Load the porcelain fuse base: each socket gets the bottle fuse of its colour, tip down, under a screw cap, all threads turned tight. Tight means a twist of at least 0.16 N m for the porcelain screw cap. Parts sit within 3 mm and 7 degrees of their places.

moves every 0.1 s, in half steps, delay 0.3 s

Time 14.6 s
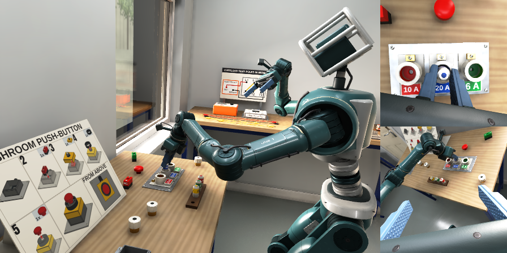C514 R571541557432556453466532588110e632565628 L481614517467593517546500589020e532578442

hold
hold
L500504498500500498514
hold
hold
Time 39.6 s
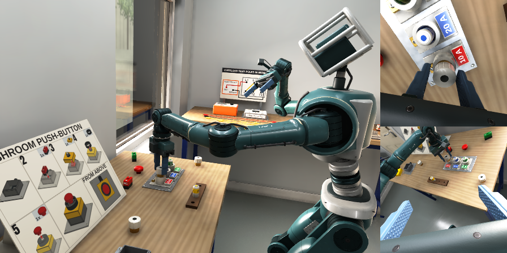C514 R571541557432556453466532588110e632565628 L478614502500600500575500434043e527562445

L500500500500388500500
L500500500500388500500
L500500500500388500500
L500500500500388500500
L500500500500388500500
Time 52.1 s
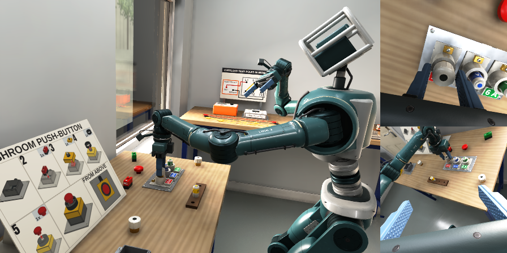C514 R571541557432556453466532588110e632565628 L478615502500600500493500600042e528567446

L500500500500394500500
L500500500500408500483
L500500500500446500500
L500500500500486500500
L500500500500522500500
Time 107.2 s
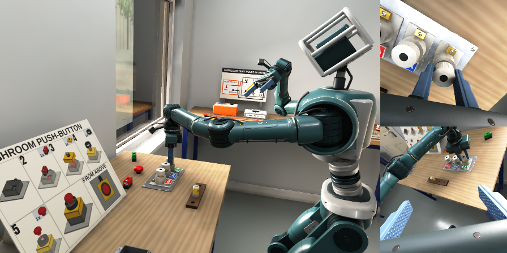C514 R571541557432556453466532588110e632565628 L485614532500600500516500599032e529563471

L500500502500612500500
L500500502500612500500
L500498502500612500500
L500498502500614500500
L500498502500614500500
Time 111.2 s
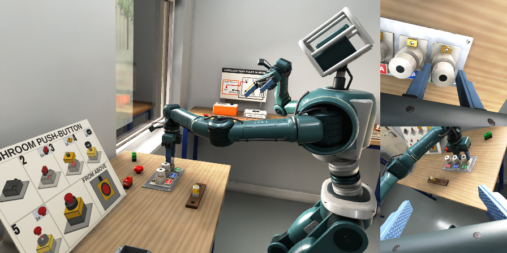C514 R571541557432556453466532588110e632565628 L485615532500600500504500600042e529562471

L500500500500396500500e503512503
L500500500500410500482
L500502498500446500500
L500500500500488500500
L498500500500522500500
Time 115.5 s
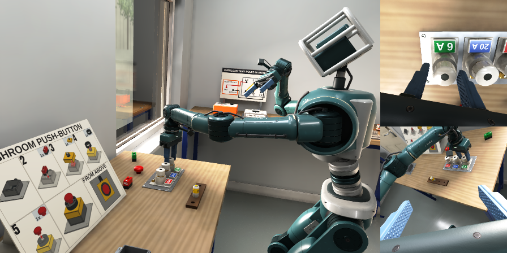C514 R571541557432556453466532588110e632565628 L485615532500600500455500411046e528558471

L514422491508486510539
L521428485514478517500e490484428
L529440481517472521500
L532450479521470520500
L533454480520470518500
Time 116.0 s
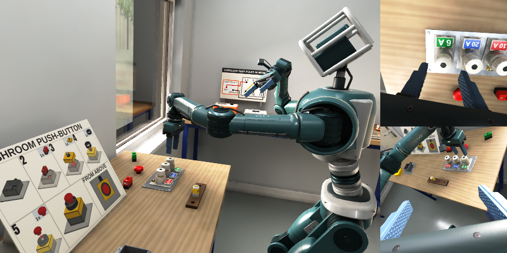C514 R571541557432556453466532588110e632565628 L488598530491599506464502407060e526552460

L525464484518476515500
L518476490512484510500
L509488496
hold
L500500500500500500500
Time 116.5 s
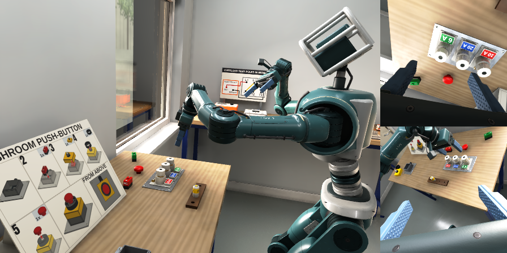C514 R571541557432556453466532588110e632565628 L495588525473595518486514402085e526551444

hold
hold
L500500500
hold
hold
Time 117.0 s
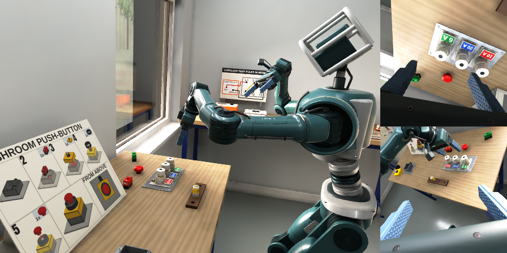C514 R571541557432556453466532588110e632565628 L496587525473595518487515402085e526551443

hold
hold
hold
hold
hold
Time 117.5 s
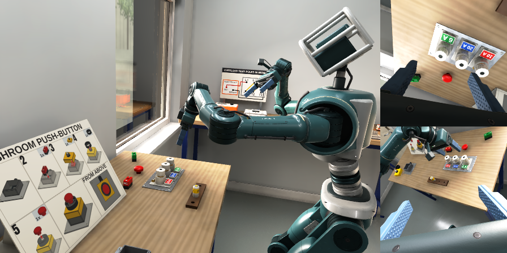C514 R571541557432556453466532588110e632565628 L496587525473595518487515402085e526551443

hold
hold
hold
hold
hold
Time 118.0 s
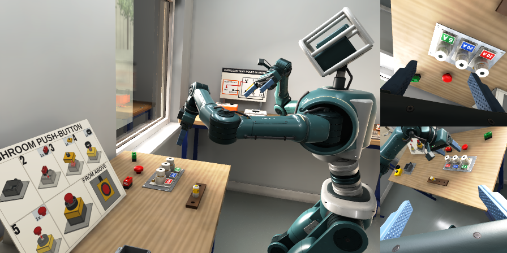C514 R571541557432556453466532588110e632565628 L496587525473595518487515402085e526551443

done
